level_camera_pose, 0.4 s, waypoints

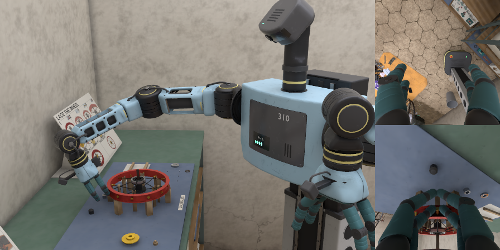R -303 610 1201, 37 91 17, -43 0 91, 0, tips 19 -8 131, 19 6 131, -19 11 132, -19 -11 132. L 244 390 591, 0 100 0, -57 0 82, 112, tips 19 66 131, 19 -66 131, -19 -66 131, -19 66 131. Base. Camera 683, -1 30 95, 100 2 0
R424653550537591517457500591000t500500500i500500500m500500500r500500500 L561597398500600500443500582112t500500500i500500500m500500500r500500500 B500500500

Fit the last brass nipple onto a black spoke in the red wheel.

R426652551538591517458500591000t500499500i500501500m500497499r500503499
